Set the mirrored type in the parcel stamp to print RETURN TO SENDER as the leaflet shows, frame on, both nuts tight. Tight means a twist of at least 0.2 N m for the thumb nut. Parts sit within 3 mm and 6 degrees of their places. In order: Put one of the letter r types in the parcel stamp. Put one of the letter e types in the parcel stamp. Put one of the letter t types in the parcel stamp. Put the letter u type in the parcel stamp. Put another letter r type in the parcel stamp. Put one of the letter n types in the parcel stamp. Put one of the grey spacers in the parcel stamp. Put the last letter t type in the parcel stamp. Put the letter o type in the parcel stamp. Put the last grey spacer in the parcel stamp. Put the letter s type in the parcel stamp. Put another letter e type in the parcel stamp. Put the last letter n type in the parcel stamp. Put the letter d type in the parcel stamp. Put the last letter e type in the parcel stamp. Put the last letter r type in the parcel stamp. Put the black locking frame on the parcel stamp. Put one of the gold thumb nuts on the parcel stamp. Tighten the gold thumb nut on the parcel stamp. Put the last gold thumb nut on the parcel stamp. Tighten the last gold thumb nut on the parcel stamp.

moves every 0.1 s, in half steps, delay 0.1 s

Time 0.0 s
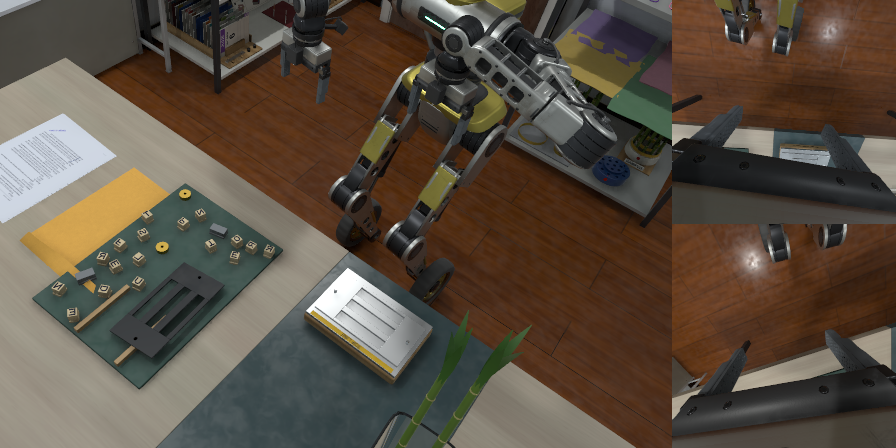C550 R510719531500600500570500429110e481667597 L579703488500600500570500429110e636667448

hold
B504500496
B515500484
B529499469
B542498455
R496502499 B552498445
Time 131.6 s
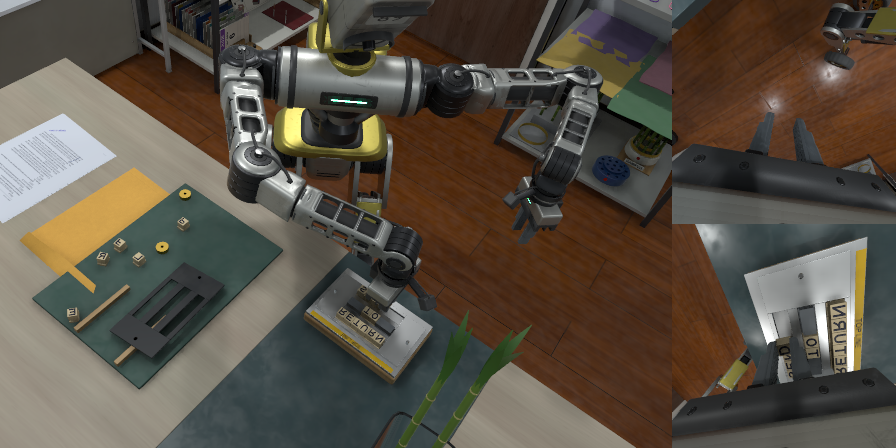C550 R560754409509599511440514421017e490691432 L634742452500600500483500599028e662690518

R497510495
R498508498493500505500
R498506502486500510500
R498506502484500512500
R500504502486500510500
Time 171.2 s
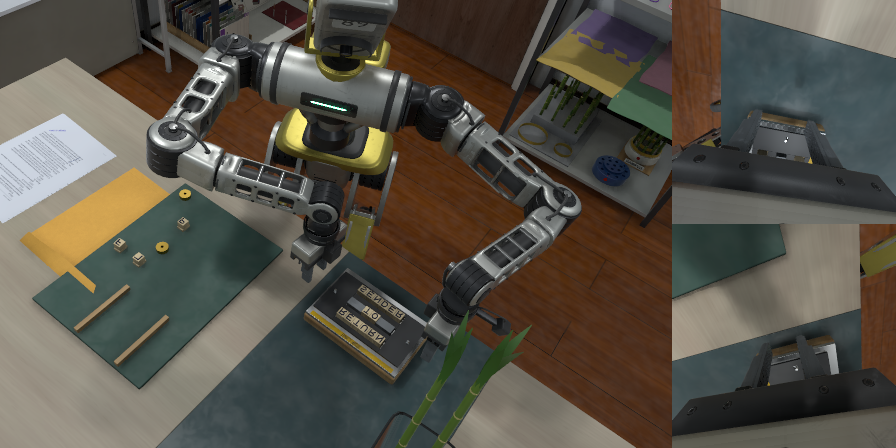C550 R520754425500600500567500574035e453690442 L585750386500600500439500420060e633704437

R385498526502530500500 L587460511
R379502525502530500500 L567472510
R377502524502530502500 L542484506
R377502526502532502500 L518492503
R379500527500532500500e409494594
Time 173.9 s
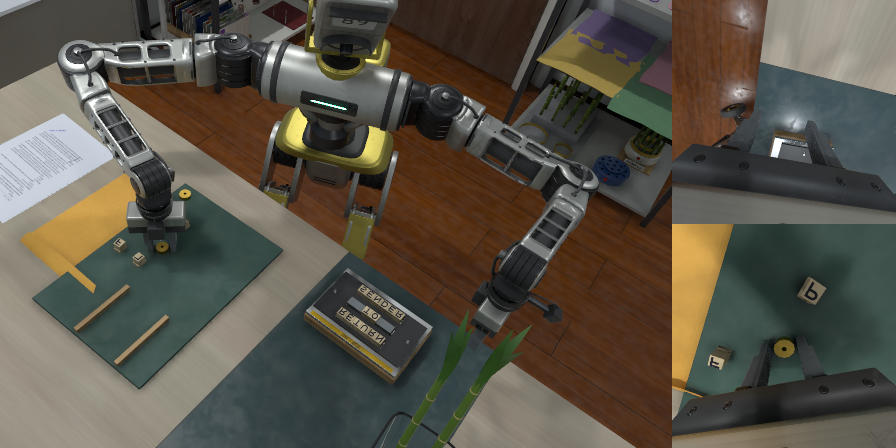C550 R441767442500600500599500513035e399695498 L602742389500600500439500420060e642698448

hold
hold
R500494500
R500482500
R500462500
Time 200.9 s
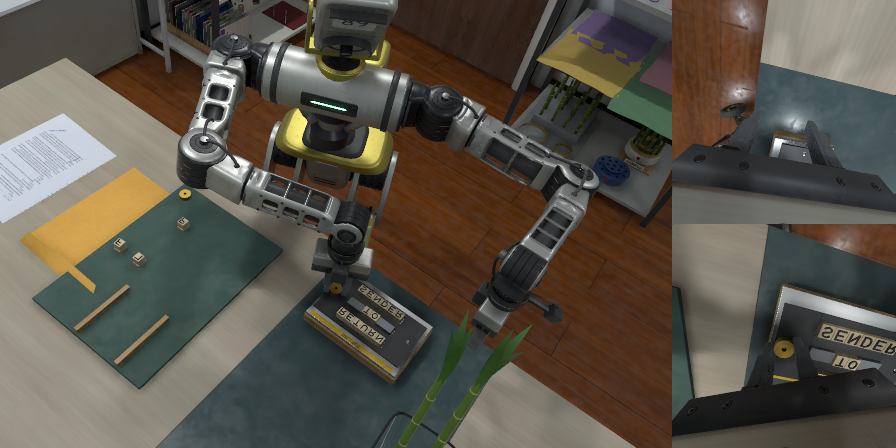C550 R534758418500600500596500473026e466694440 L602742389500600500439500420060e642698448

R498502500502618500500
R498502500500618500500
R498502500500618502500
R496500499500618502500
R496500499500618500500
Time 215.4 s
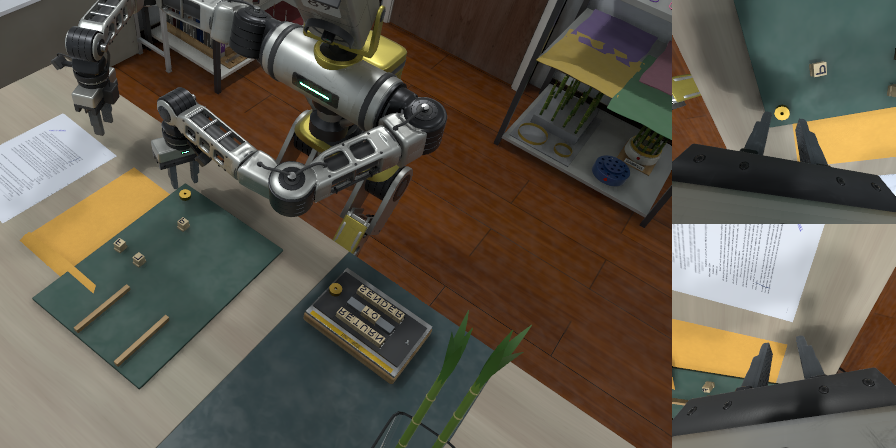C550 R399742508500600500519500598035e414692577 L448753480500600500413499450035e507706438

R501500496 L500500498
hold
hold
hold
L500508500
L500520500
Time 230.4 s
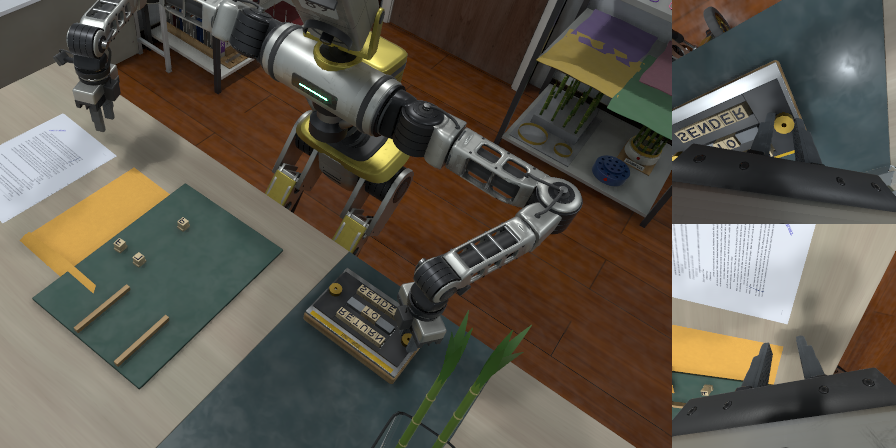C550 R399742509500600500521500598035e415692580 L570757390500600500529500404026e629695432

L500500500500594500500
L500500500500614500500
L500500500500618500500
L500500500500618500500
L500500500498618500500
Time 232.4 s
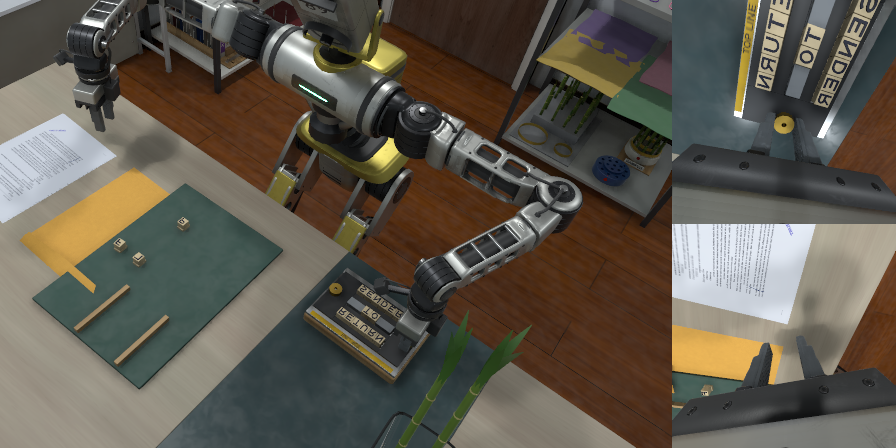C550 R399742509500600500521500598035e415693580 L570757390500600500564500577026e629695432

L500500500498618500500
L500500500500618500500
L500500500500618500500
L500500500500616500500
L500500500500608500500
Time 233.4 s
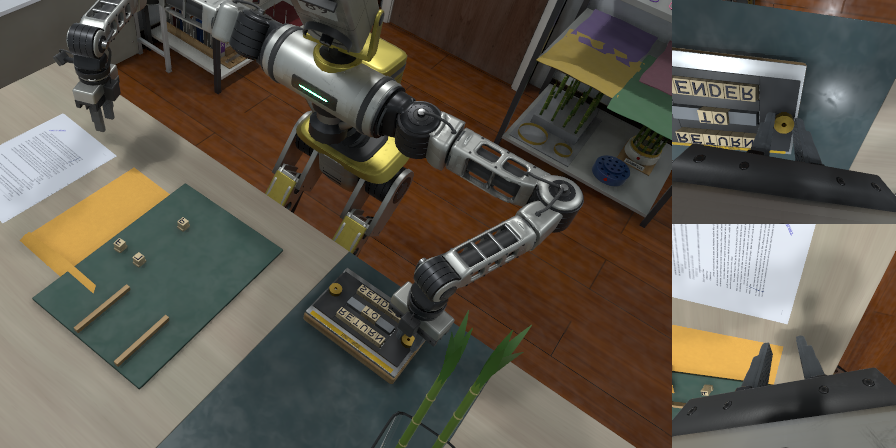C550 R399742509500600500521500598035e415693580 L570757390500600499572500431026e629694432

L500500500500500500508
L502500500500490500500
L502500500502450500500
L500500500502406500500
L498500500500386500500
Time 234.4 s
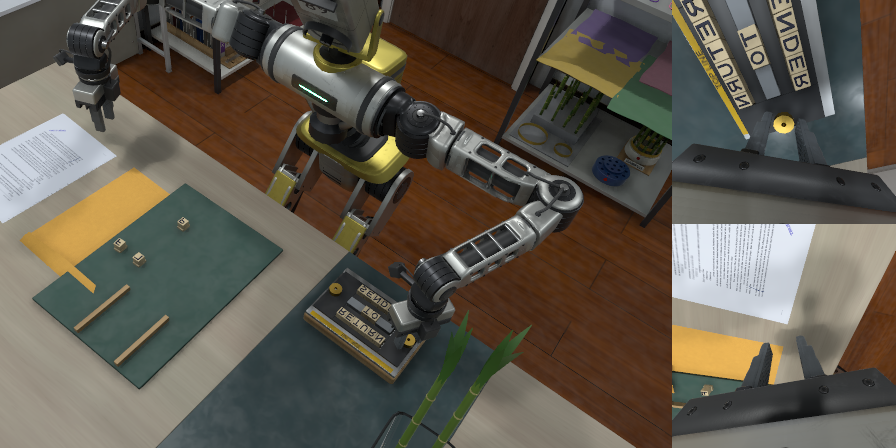C550 R399742509500600500521500598035e415693580 L570757390500600499589500546034e629694432

L500500500502382502500
L500500500500382502500
L500500500500382500500
L500500500500382500500
L500500500500384500500
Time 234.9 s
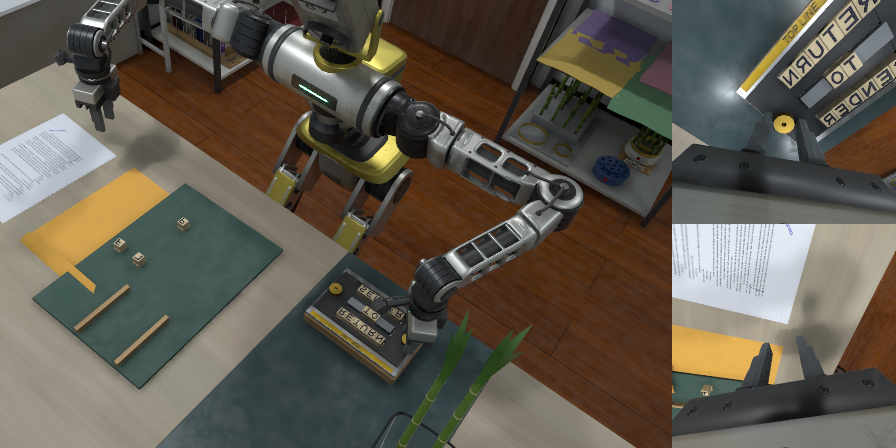C550 R399742509500600500521500598035e415693580 L570757390499600500498500600034e629694432

L500500500500384500500
L500500500502382500500
L500500500502382500500e500506498
L500500500500382500500
L500500500500382500500
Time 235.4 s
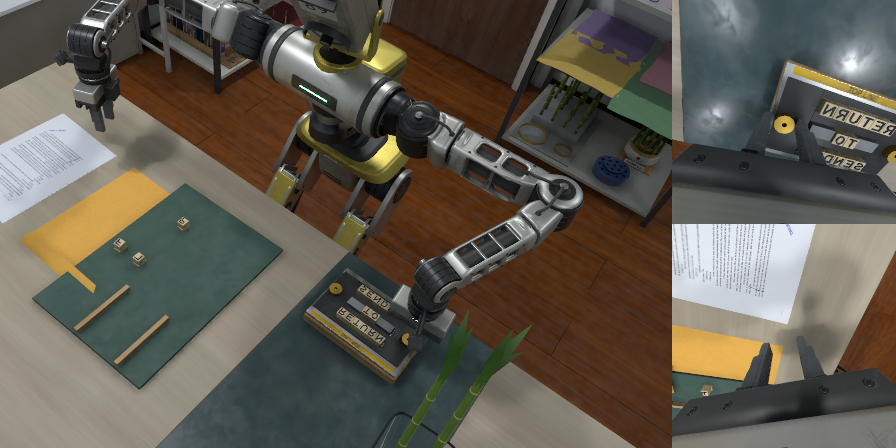C550 R399742509500600500521500598035e415693580 L571758390500600500410500543034e629694432

L500500500500382500500
L500500500500382500500
L500500500500384500500
L500500500502384500500
L500500500502382500500
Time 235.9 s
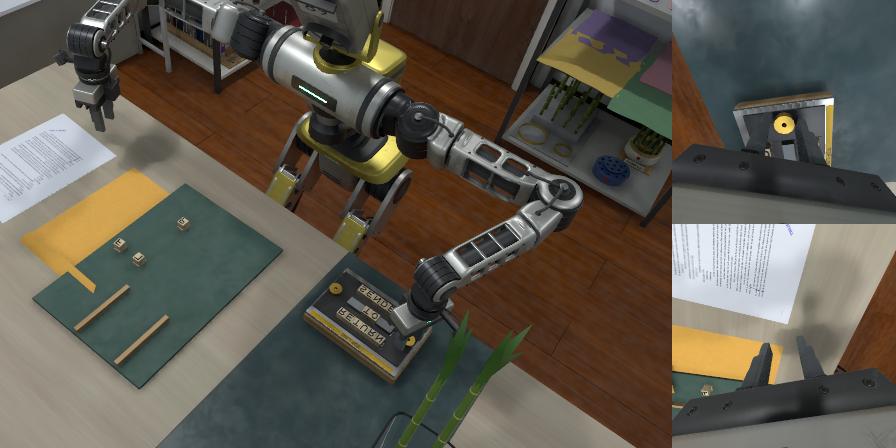C550 R399742509500600500521500598035e415693580 L570757390500600499421499438034e629694432

L500500500500382500500
L500500500500382500500
L500500500500390500500
L500500500500432500500
L500500500500476500500
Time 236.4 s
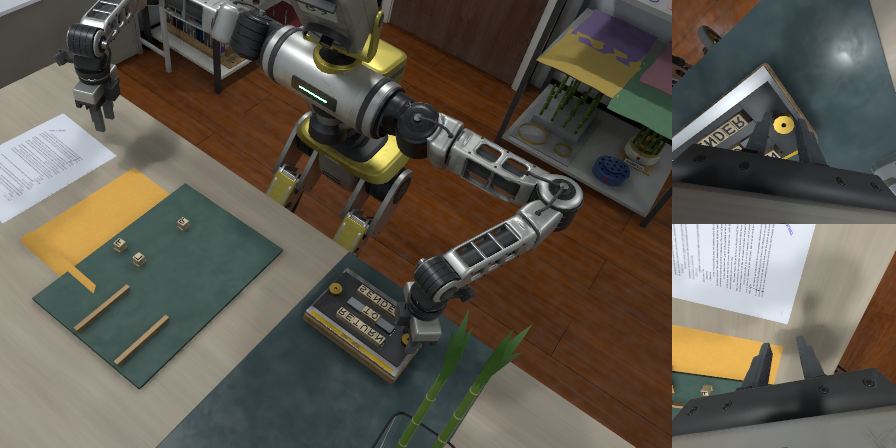C550 R399742509500600500521500598035e415693580 L570757390500600499518499402034e629693432

hold
hold
L500500500502500500487
hold
hold
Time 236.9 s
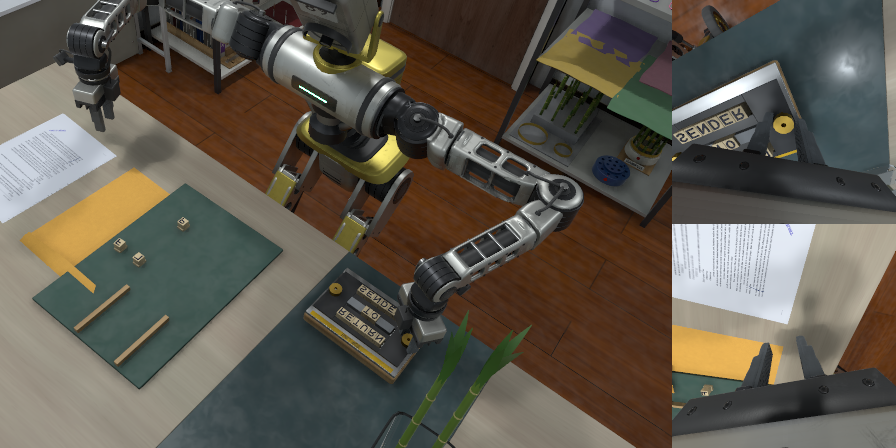C550 R399742509500600500521500598035e415693580 L570757391500600500529500404026e629694432

hold
L500500500500508500500
L500500500500550500500
L500500500500594500500
L500500500498614500500
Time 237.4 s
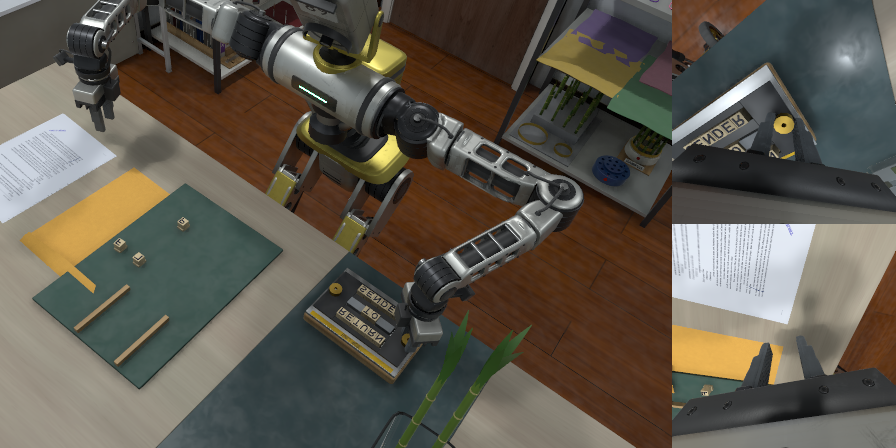C550 R399742509500600500521500598035e415693580 L570757390500600500504500400026e629694432

L500500500498618500500
L500500500500618500500
L500500500500618500500
L500500500500618500500
L500500500500618500500
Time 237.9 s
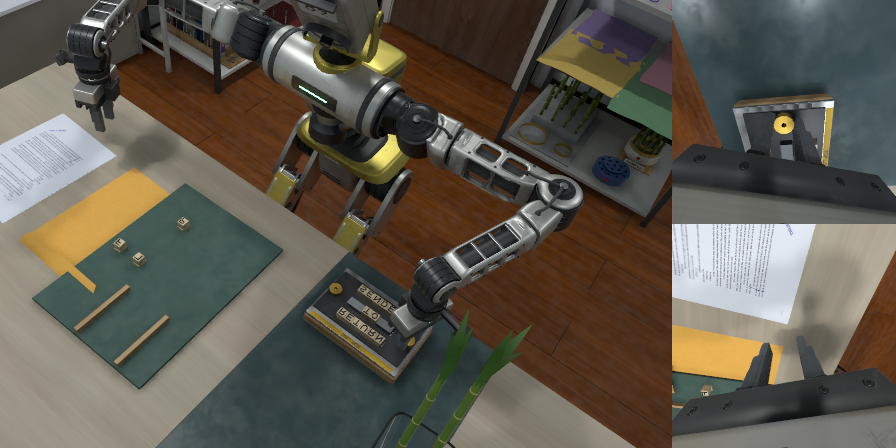C550 R399742509500600500521500598035e415693580 L570757390500600500412500452026e629693432

L500500500500618500500
L500500500498616500500
L500500500498616500500
L500500500500618500500
L502500500500618500500
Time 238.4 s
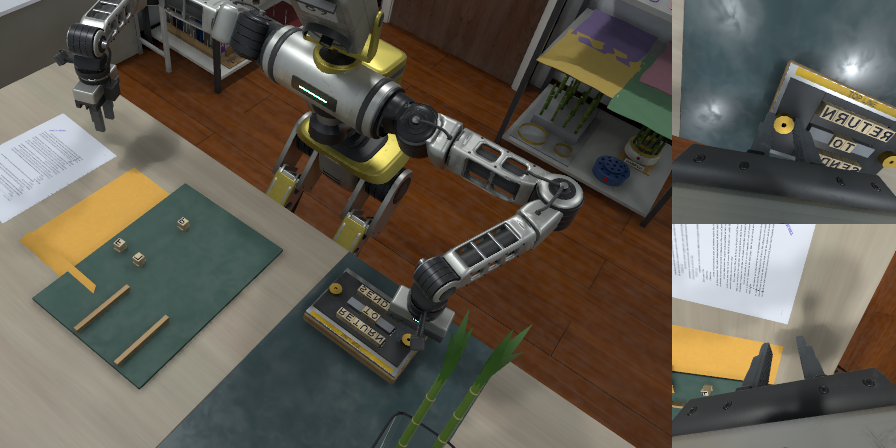C550 R399742509500600500521500598035e415693580 L570758390500600500418500557026e629693432

L502500500500618500500
L502500500500618500500
L502500500500618500500
L502500500498618500500e500504498
L502500500498618500500
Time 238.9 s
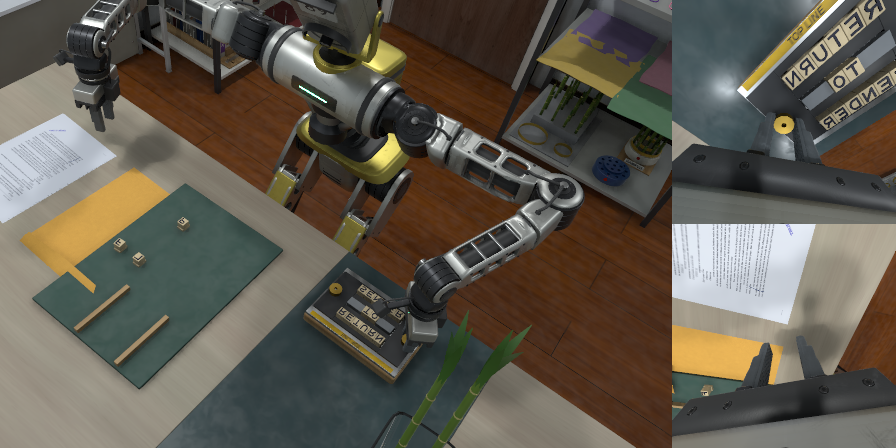C550 R399742509500600500521500598035e415693580 L570758390499600500514500599026e629693432

L502500500498618500500
L502500500498616500500
L502500500500616500500
L500500500500618498500
L500500500498618498500
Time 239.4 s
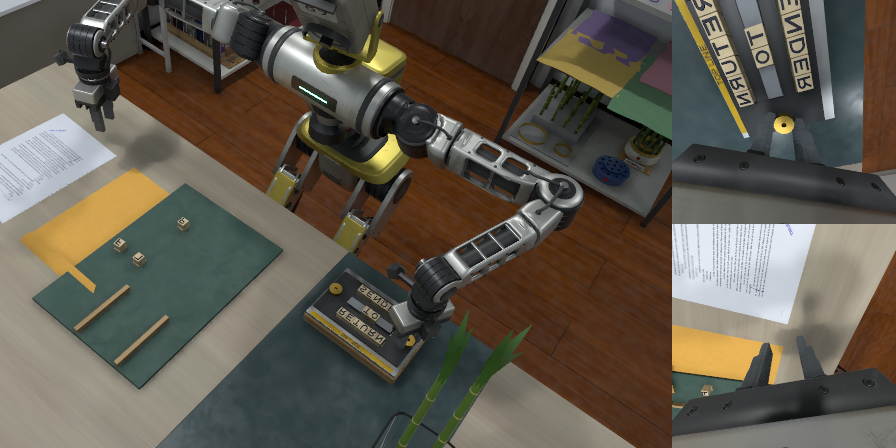C550 R399742509500600500521500598035e415693580 L570758391499600500595501532026e629693432

L500500500498618500500
L500500500500618500500
L500500500500610500500
L500500500500568500500
L500500500500524500500
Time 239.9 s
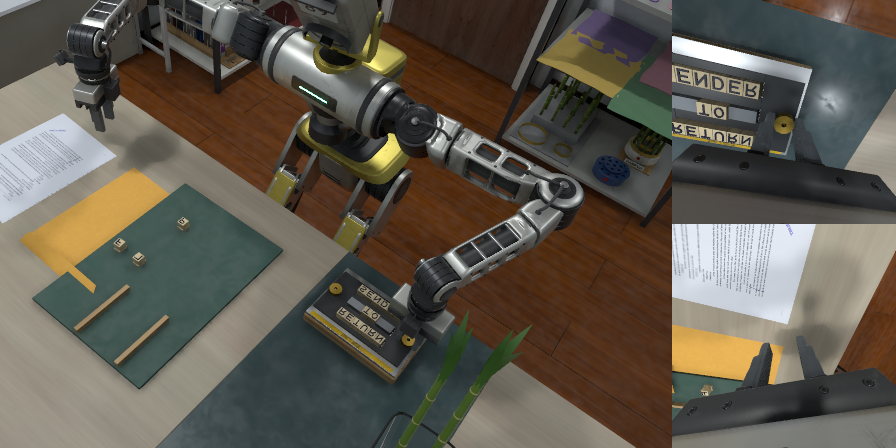C550 R399742509500600500521500598035e415693580 L570758391500600500575500434026e629693432

hold
hold
L500500500500500500514
L500500500500500500508
hold
hold
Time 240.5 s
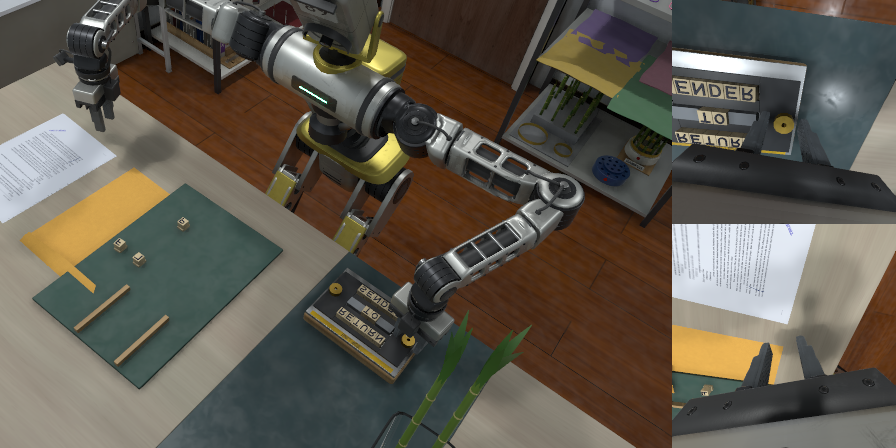C550 R399742509500600500521500598035e415693580 L570758391500600500572500431034e629693432

L500500500500492500500
L500500500500452500500
L500500500500406500500
L500500500500386500500
L500500500500384500500
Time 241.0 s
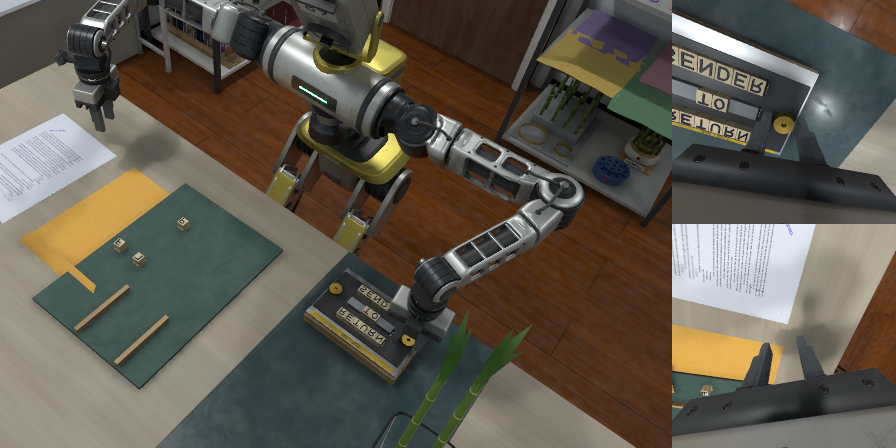C550 R399742509500600500521500598035e415693580 L570758391500600500592500461034e629692432

L500500500502382500500
L500500500502382500500
L500500500500382500500
L500500500500382500500
L500500500500382500500
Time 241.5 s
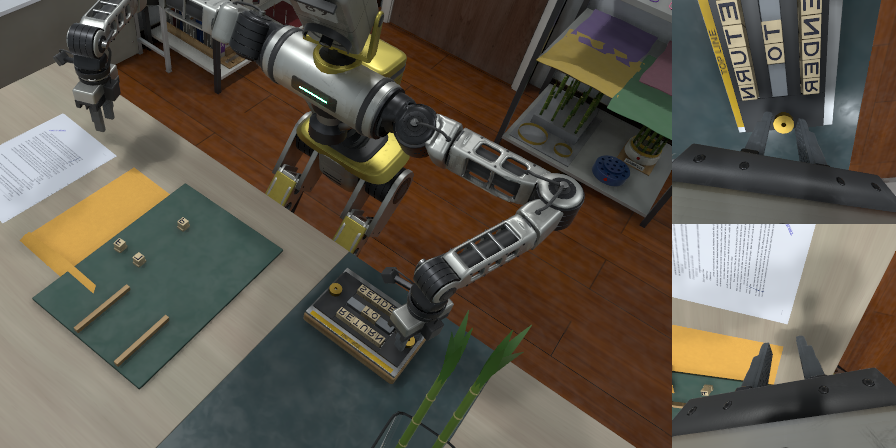C550 R399742509500600500521500598035e415693580 L570758391500600500576500565034e629692432

L500500500500384500500
L500500500500384500500
L500500500500382500500
L500500500500382500500
L500500500500382500500
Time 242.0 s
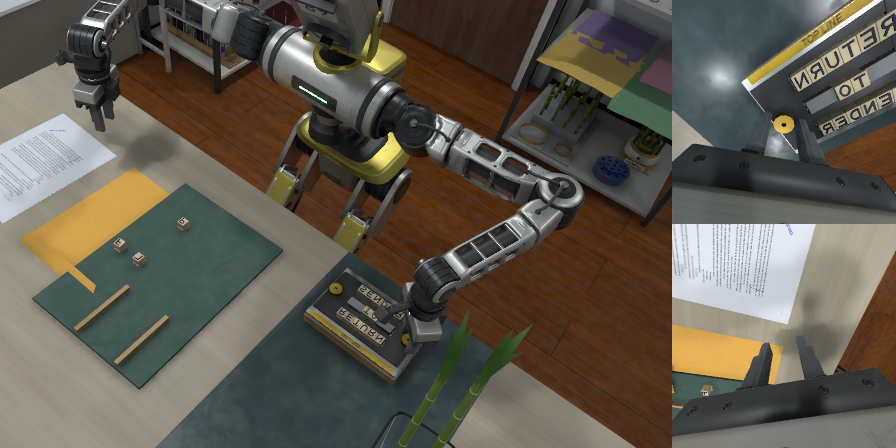C550 R399742509500600500521500598035e415693580 L570758391500600500476500597034e629692432

L500500500500382500500
L500500500500382500500
L500500500500382500500
L500500500500382500500e504506501
L500500500500384500500
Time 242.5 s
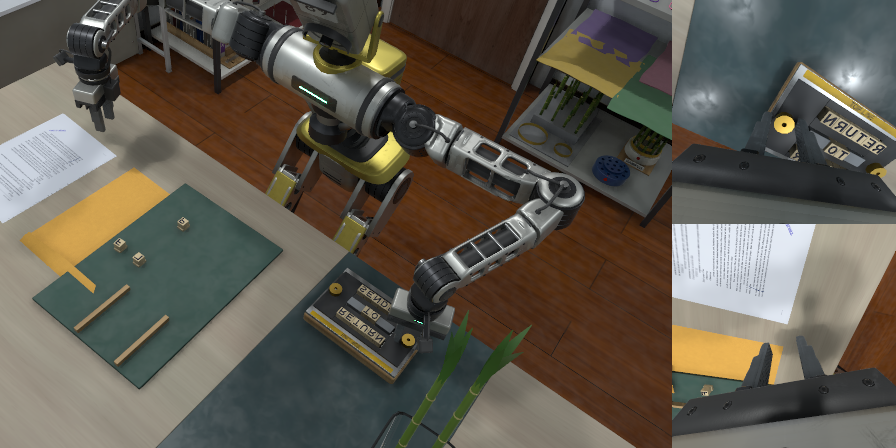C550 R399742509500600500521500598035e415693580 L570758390500600500402500522034e629692432

L498500500500384500500
L500500500500382500500
L500500500500382500500
L500500500500382500500
L500500500500382500500
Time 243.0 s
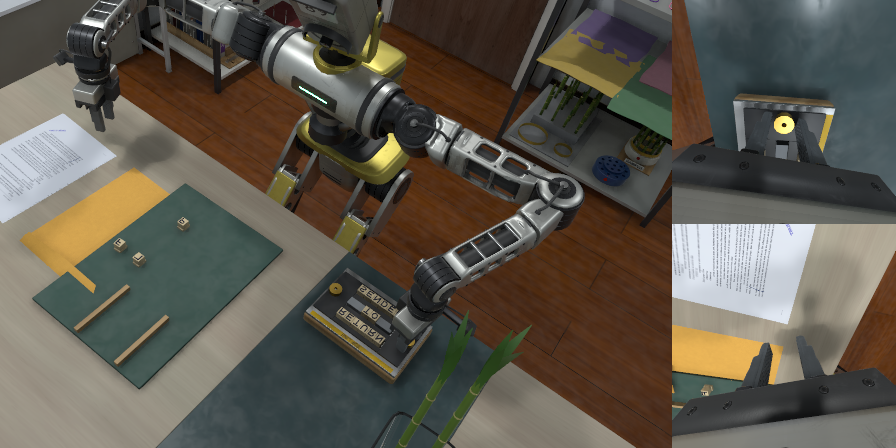C550 R399742509500600500521500598035e415693580 L570758390500600500437500422034e629692432

L500500500500382500500
L500500500500392502500
L500500500500432502500
L500500500502476500500
hold
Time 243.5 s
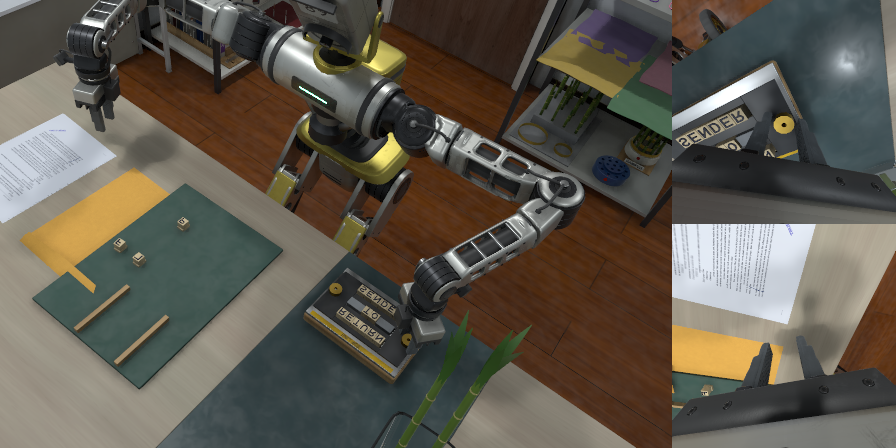C550 R399742509500600500521500598035e415693580 L570758390499600499527499404034e629692432

L500500500500500500500
hold
hold
L500500500500500500486
hold
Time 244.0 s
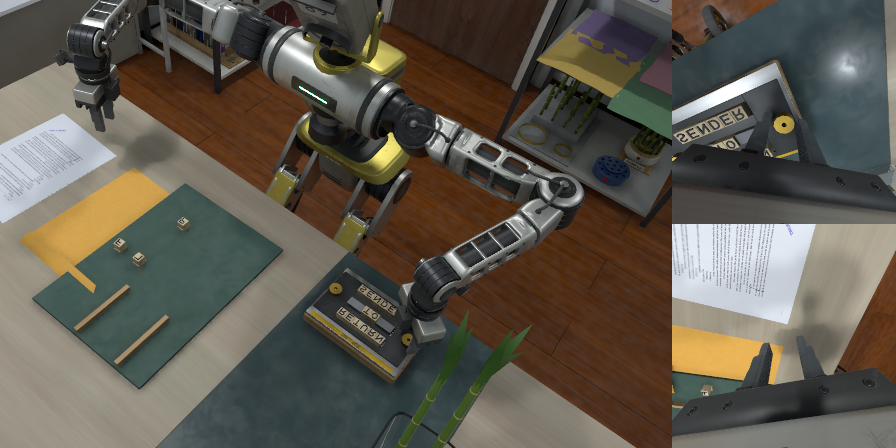C550 R399742509500600500521500598035e415693580 L570758390500600500529500404034e629692432

hold
hold
L500500500500508500500
L500500500500550500500
L500500500500594500500
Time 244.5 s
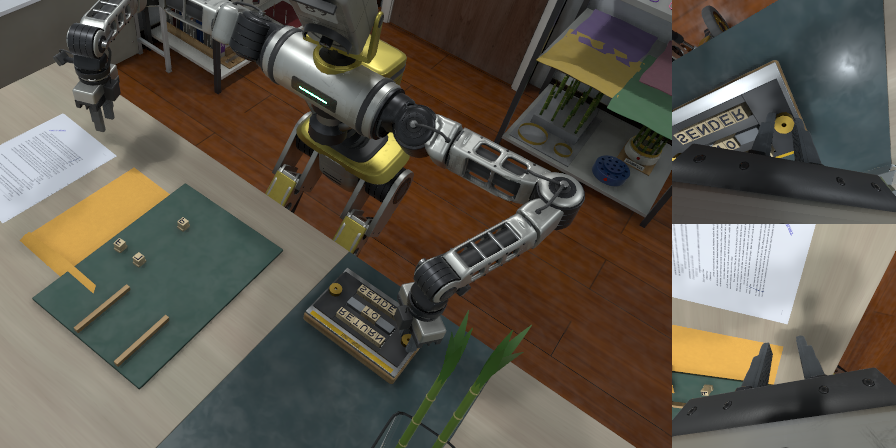C550 R399742509500600500521500598035e415693580 L570758390499600500527500404024e629692432

L500500500500614500500
L500500500498616500500
L500500500498618500500
L500500500498618500500
L500500500500618500500
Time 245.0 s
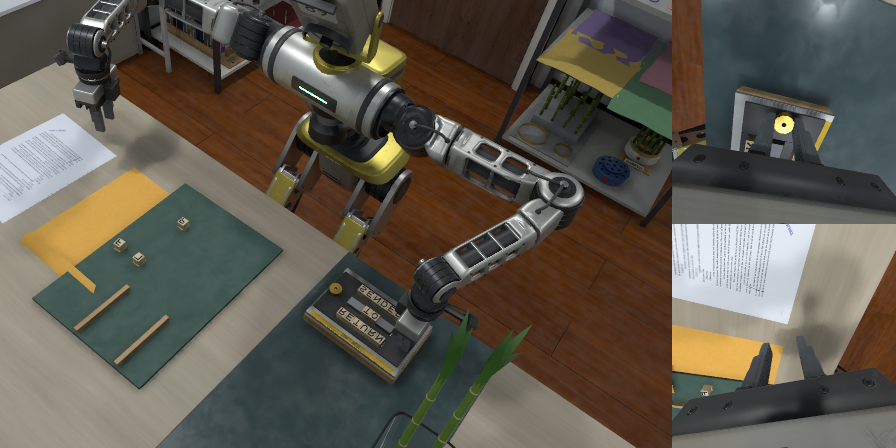C550 R399742509500600500521500598035e415693580 L570758390500600500433500426024e629692432

L500500500500618500500
L500500500498618500500e502506500
L500500500498618500500
L500500500500618500500
L500500500500616500500
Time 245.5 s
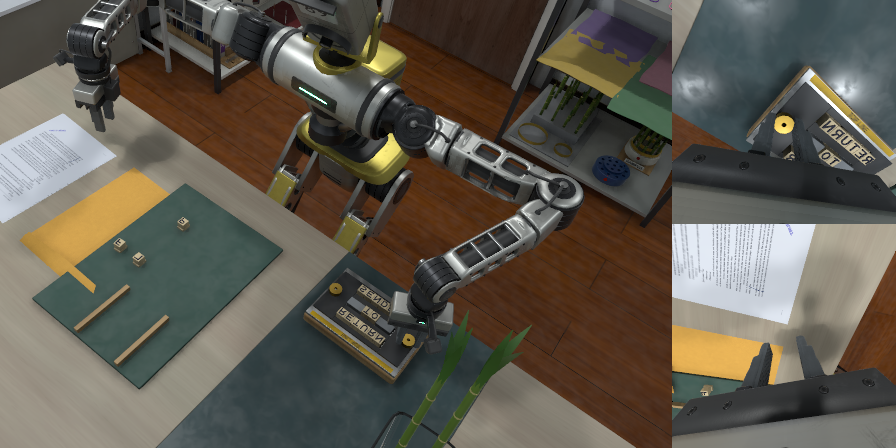C550 R399742509500600500521500598035e415694580 L570758390500600500404500527024e629693432

L500500500500616500500
L500500500500618500500
L500500500498618500500
L500500500498618500500
L500500500500618500500
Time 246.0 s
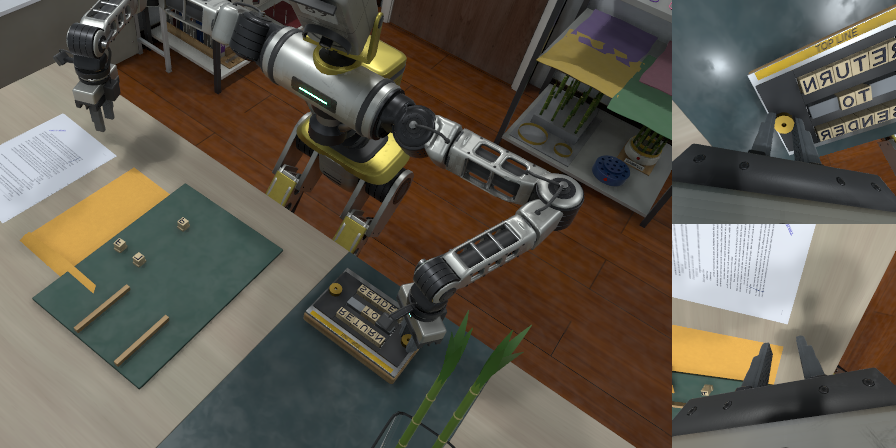C550 R399742509500600500521500598035e415694580 L570758390500600500481500598024e629692432

L500500500500618500500
L500500500500618500500
L500500500500618500500
L500500500500618500500
L500500500500616500500
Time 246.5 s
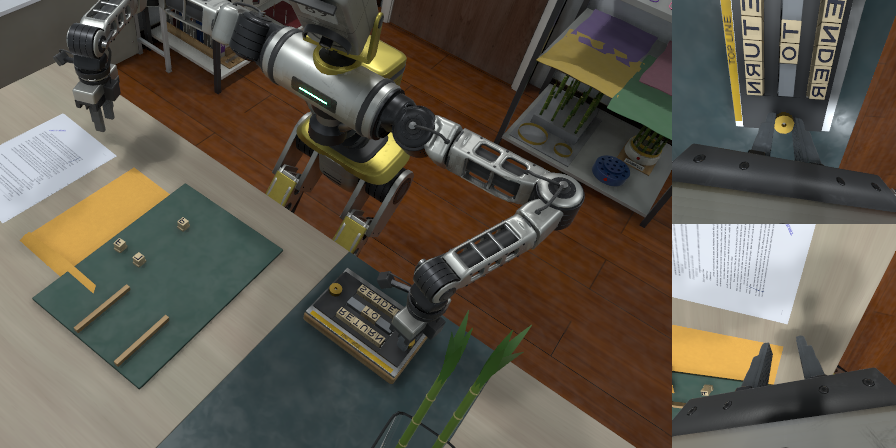C550 R399742509500600500521500598035e415694580 L570758390500600500580500561024e629692432

L500500500498616500500
L500500500498618500500
L500500500500618500500
L500500500500610500500
L500500500500568500500
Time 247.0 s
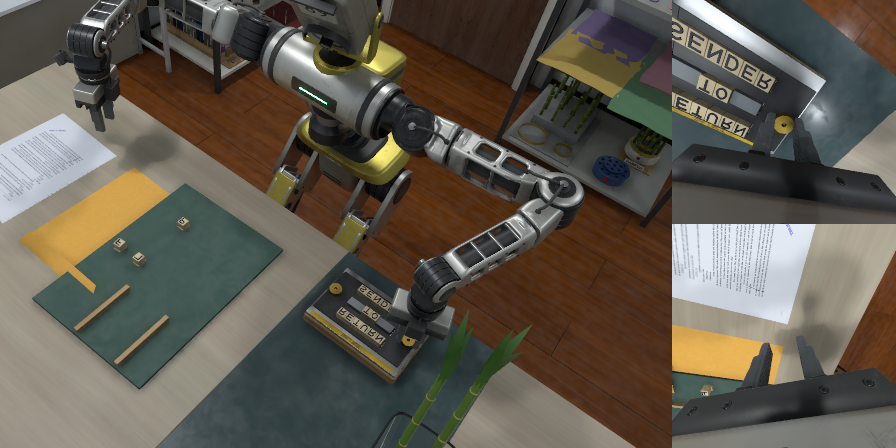C550 R399742509500600500521500598035e415694580 L570758390500600500590500456024e629692432

L500500500500524500500
hold
hold
L500500500500500500515
L500500500500500500510
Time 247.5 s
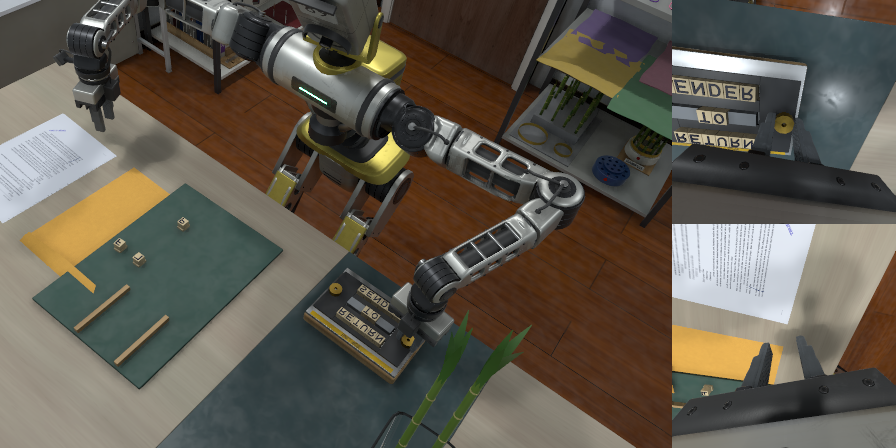C550 R399742509500600500521500598035e415694580 L570758390500600500573500431024e629692432

hold
hold
L500500500500492500500
L500500500500454500500
L500500500500414500500
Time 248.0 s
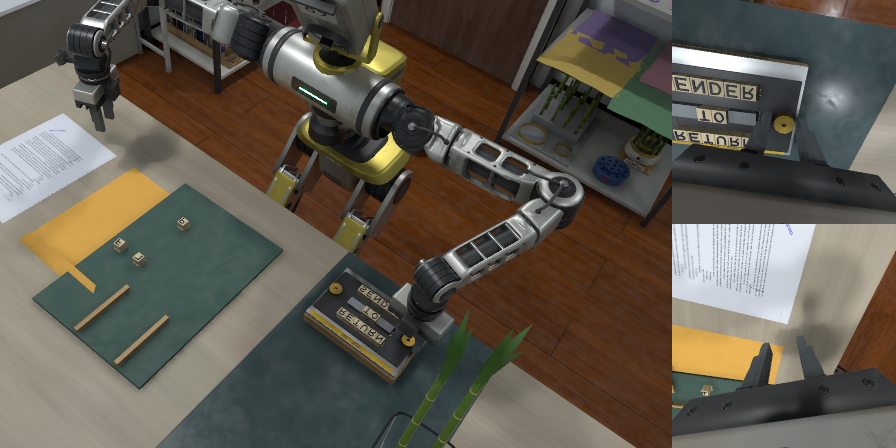C550 R399742509500600500521500598035e415694580 L570758390500600500577500436034e629692432

L500500500500396500500
L500500500500392500500
L500500500500390500500
L500500500502390500500
L500500500502390500500
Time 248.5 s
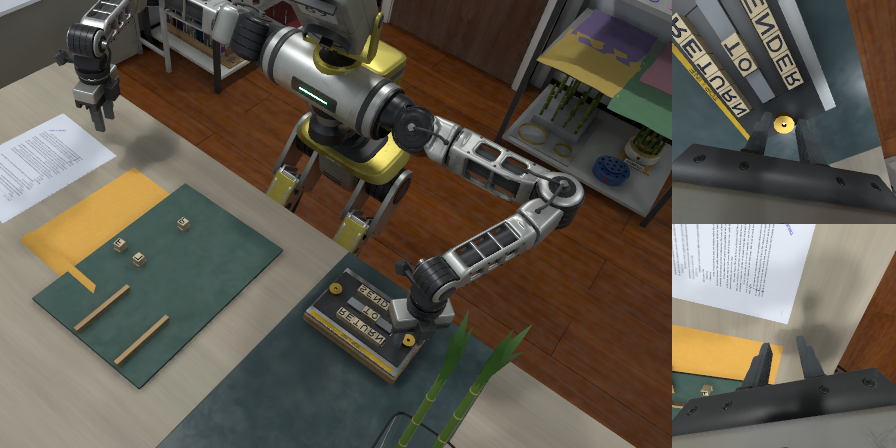C550 R399742509500600500521500598035e415694580 L570758390500600499596500529034e629692432

L500500500500390500500
L500500500500390500500
L500500500500392500500
L500500500500392500500
L500500500500390500500
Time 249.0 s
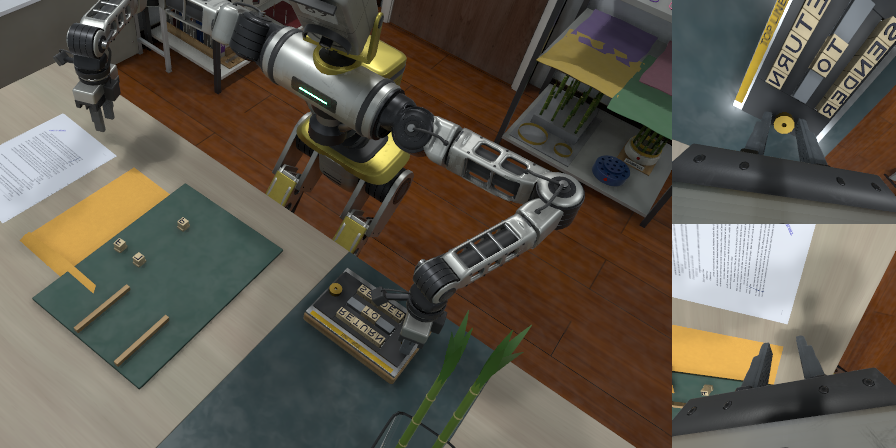C550 R399742509500600500521500598035e415694580 L570758390500600500524500597034e628692432

L500500500500390500500
L502500500500390500500
L500500500500390500500
L500500500500392500500
L500500500500392500500
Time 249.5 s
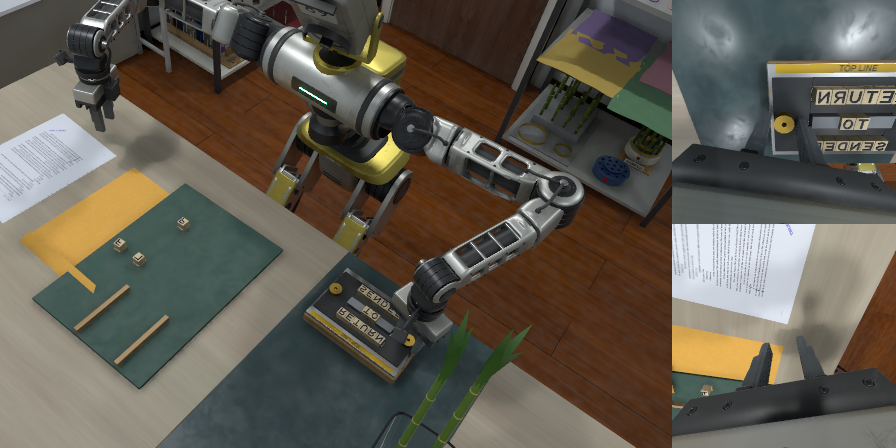C550 R399742509500600500521500598035e415694580 L570758391500600500429500570034e628691432

L500500500500390500500
L500500500500390500500
L500500500500390500500e502506500
L500500500500392500500
L500500500500400500500
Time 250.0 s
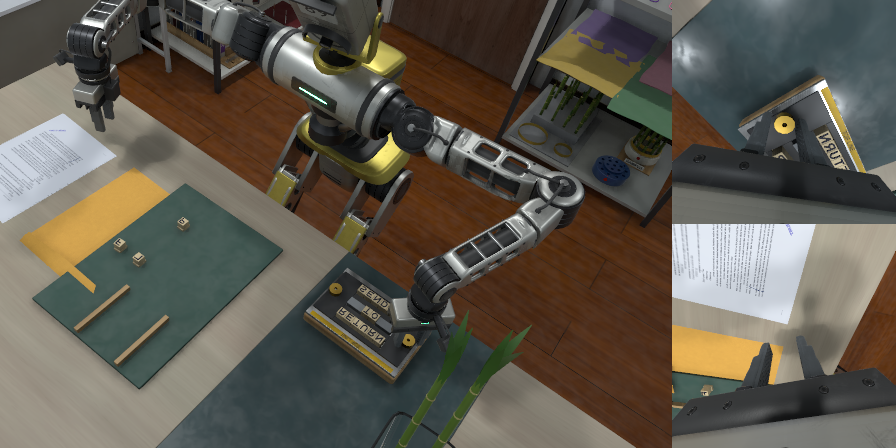C550 R399742509500600500521500598035e415694580 L570758390500600500403500475034e629691432

L500500500500436500500
L500500500500476500500
hold
hold
L500500500500502500482
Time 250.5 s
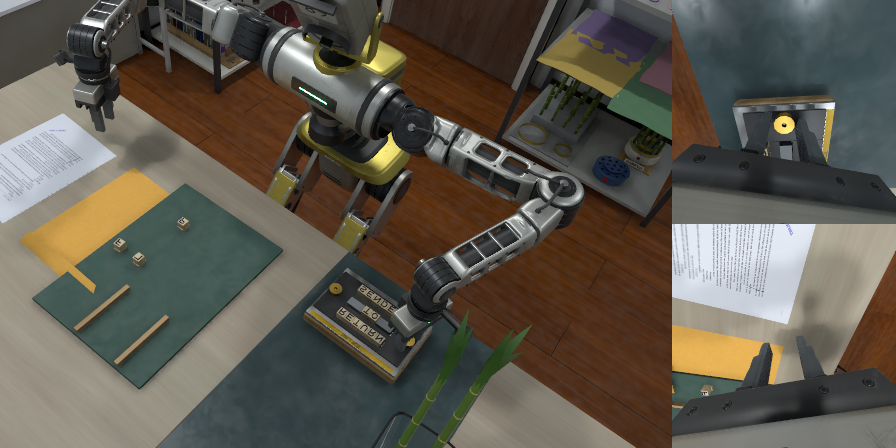C550 R399742509500600500521500598035e415694580 L570758390500600500420500440034e629691432

hold
L500500500500500500500
hold
L500500500500506500500
L500500500500544500500
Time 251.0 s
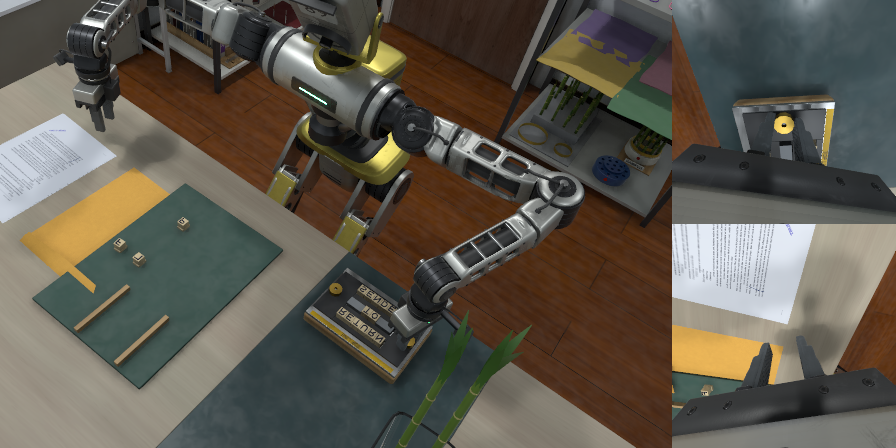C550 R399742509500600500521500598035e415694580 L570758390500600500419499441025e629691432

L500500500500584500500
L500500500500600500500
L500500500500602500500
L500500500500604500500
L500500500498604500500
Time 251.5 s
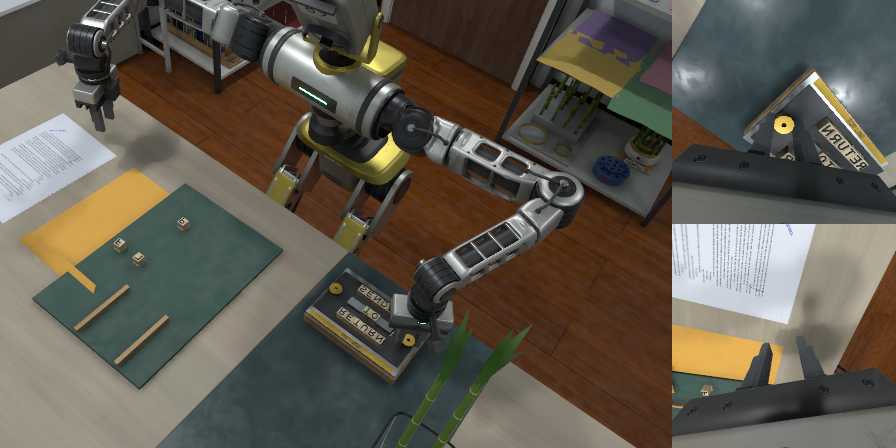C550 R399742509500600500521500598035e415694580 L570758390500600500401500517025e629691432

L500500500498604500500
L500500500500604500500
L500500500500604500500
L500500500500604500500
L500500500498604500500
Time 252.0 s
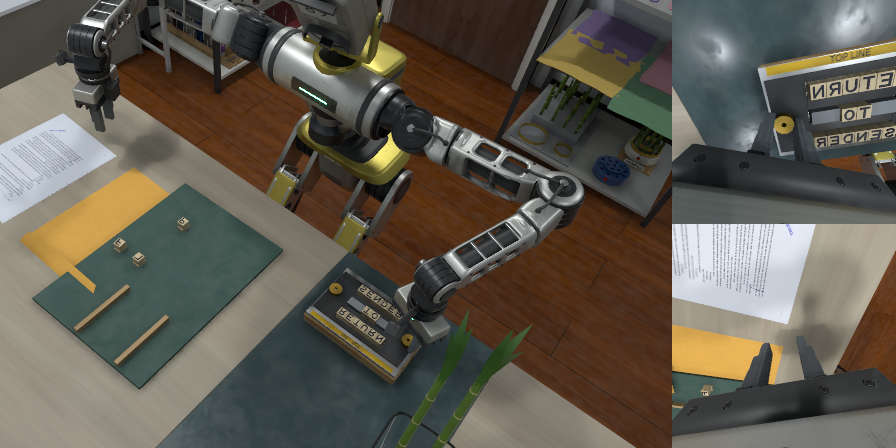C550 R399742509500600500521500598035e415694580 L570758390499600500459500591025e628691432

L500500500498604500500
L500500500500606500500
L500500500500606500500
L500500500498606500500
L500500500498602500500
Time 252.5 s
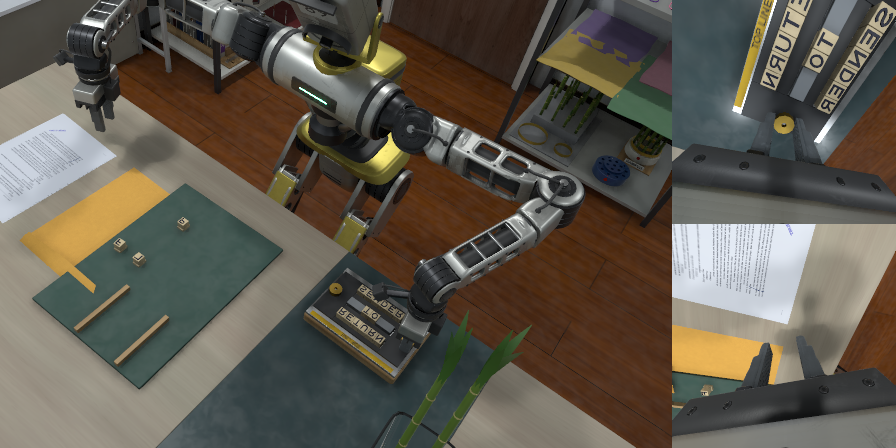C550 R399742509500600500521500598035e415694580 L570758390500600500553500585026e628691432

L500500500500584500500
L500500500500566500500
L500500500500558500500e500508498
L500500500500558500500
L500500500500558500500
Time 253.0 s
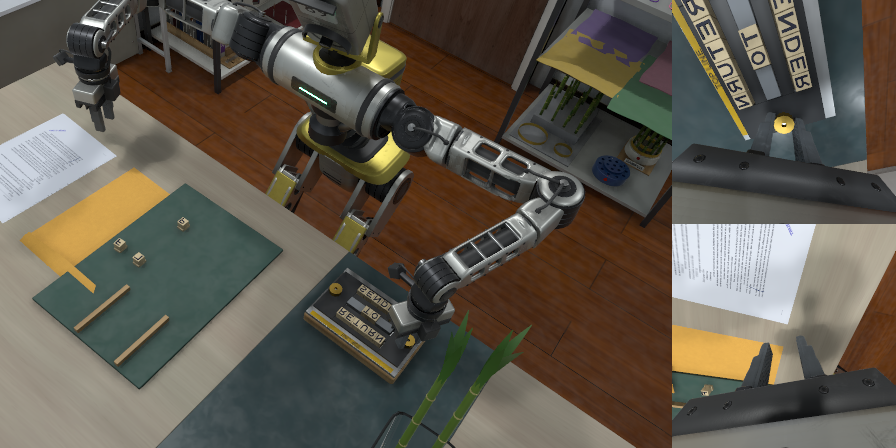C550 R399742509500600500521500598035e415694580 L570758390500600500595500532026e629691432

L500500500500556500500
L500500500500556500500
L500500500500552500500
L500500500500532500500
hold
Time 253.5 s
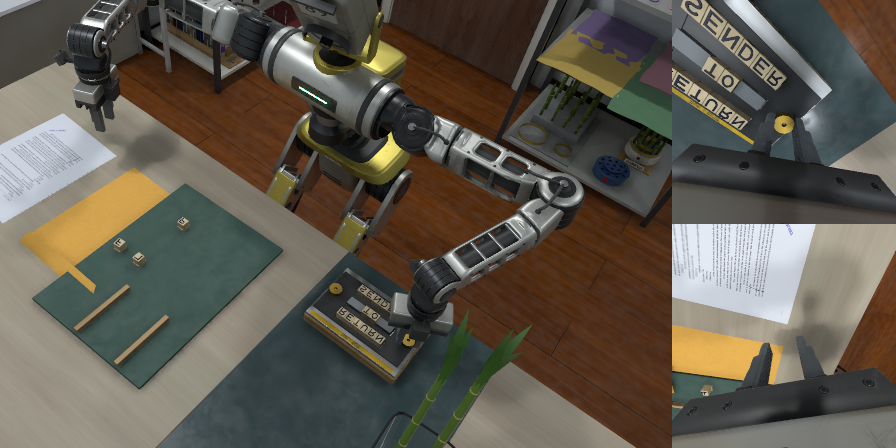C550 R399742509500600500521500598035e415694580 L570758390500600500599500483024e629692432

hold
L500500500498522500500
L500500500498544500500
L500500500500552500500
L500500500500550500500
